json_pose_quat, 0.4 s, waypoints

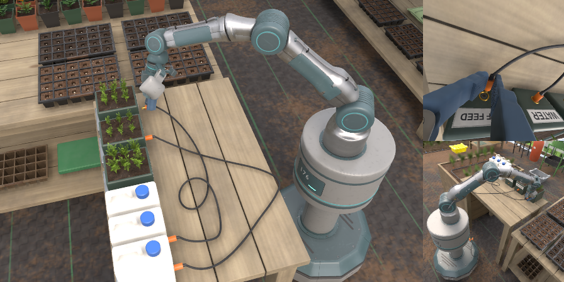R 596 -441 907, 31 15 -94, 23 95 23, 12. Base. Camera 966 598 1973, -34 -56 -76, -86 52 0
{"arm": {"position": [0.596, -0.441, 0.907], "rotation": [0.144, 0.130, 0.976, 0.098], "gripper": 0.012}, "base": [0.000, 0.000, 0.000]}

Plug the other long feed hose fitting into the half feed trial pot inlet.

{"arm": {"position": [0.610, -0.446, 0.907], "rotation": [0.147, 0.130, 0.976, 0.097], "gripper": 0.000}}
